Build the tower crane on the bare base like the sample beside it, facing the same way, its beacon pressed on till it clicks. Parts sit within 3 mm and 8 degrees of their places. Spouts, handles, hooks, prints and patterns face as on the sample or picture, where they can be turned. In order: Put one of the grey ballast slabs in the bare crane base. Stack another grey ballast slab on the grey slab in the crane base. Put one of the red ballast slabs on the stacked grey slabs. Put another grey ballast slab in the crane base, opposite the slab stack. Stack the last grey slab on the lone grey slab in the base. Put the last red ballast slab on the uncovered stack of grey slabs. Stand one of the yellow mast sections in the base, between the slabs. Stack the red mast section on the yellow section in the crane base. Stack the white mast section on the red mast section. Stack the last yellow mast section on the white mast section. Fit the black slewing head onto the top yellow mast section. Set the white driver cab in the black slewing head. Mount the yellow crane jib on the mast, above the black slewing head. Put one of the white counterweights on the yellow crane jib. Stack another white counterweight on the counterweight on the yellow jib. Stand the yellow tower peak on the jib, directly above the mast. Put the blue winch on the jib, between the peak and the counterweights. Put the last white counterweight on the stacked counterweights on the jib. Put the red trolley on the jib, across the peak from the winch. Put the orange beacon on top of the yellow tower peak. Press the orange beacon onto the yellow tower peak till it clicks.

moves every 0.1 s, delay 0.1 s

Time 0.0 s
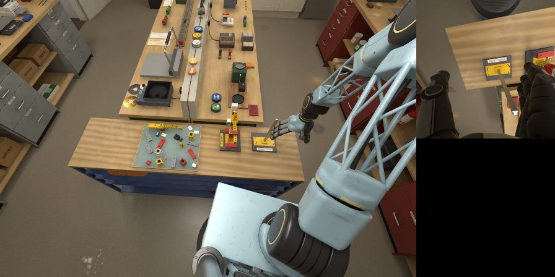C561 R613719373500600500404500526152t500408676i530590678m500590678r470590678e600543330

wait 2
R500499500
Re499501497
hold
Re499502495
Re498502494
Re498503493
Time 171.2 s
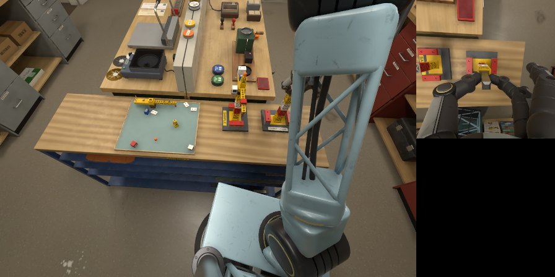C561 R601658400509597523599492493012t500480674i530594676m500515675r470595676e536521312

Rt500493500i500509496m500508501r500509496
Rt500487501i500516492m500513502r500517491
Rt500485501i500521488m500516502r500518489
Ri500519487m500513502r500514490
Rt500493501i500514489r500512491
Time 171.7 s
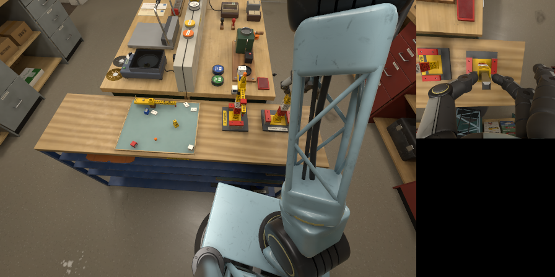C561 R601658401509597523599492493034t500470675i530609669m500526677r470609669e536521313

Ri500509493m500504501r500511491
Ri500505496
Ri500503498r500505496
Rm500501500
hold
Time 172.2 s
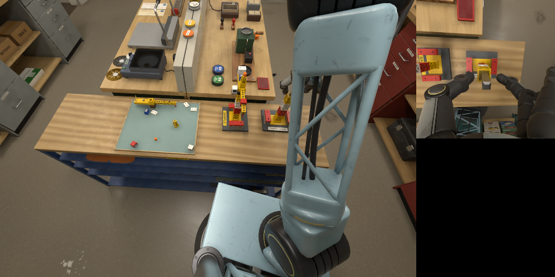C561 R601658401509597523599492493048t500463676i530624658m500534678r470624658e536521313

hold
R500494500
R500487499
R500486496
R499488492500499501500e498495489
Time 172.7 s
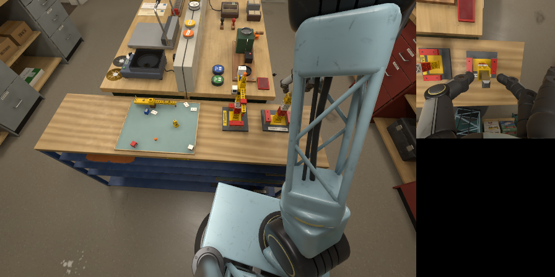C561 R601656400509597524599492493049t500463676i530625657m500535678r470625657e536520311

R497489481499495501500e502489481
R495489469498490501500t500502500m500498500
R495488460497482501500m500497500
R495489458495474501500t500507499i500497502m500490498r500497502
R494489458494471500500t500501500i500499500m500499500r500500499
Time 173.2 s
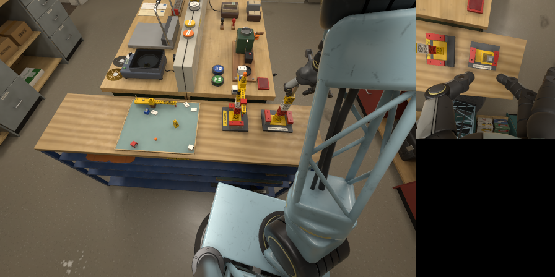C561 R599649388504597522599494509047t500464676i530625657m500534678r470625657e540512298

R493489458494470500500i500501499r500501499
R492489458494470500500
R492489459494470499500t500499500
R490488461494470498500
R488486461494470497500
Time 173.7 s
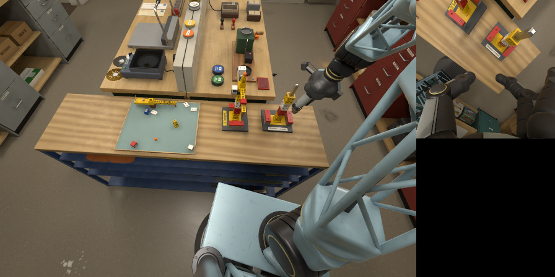C561 R594643362495599512576496565044t500465676i530625656m500533678r470625656e553503271

R484483464494470497500
R480482466494471497500
R478484466495475497500
R480487467497481497500
R485492474498490498500e522503465
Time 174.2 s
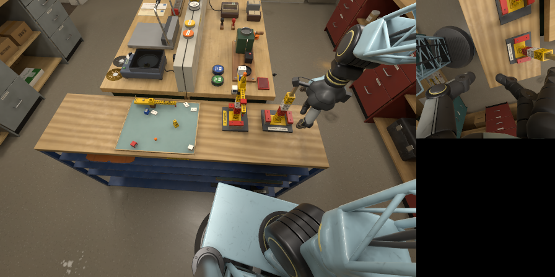C561 R585635345498600502536499593044t500465676i530625657m500533678r470625657e563501250

R491497484498496499500
R496500494
hold
hold
R500500500
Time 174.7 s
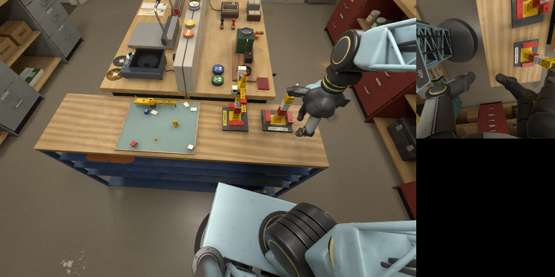C561 R581633337500600500527500596044t500465676i530625657m500533678r470625657e570502239

hold
hold
hold
R499500500
hold
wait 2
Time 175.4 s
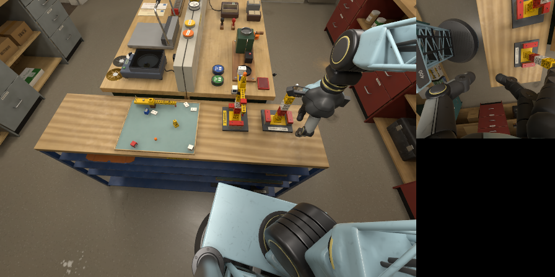C561 R580633337500600500527500596044t500465676i530625657m500533678r470625657e570502240

B500500498
B500500494
B500500487
B500500480
B500500473
R501500499 B500500466
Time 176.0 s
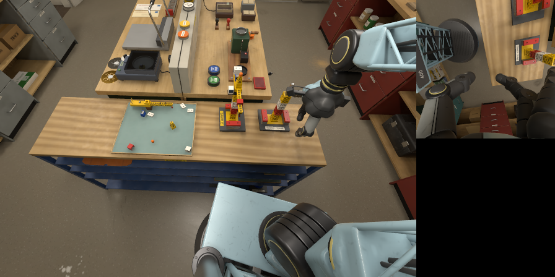C561 R580633337500600500527500596044t500465676i530625657m500533678r470625657e570502239

B500500460
B500500455
B500500450
B500500444
B500500439
